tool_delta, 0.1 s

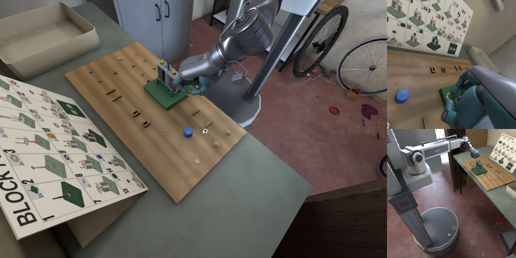R 31 408 359, -4 100 -1, -100 -4 8, 0, tips 18 33 104, 19 61 105, 7 33 73, -8 29 67, -16 31 59. Base. Camera 1325, 9 86 50, 99 -11 0

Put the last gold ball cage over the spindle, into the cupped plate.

R463530481500499501501t500503498i500494497m500500501r500500498l501500501 B500500500
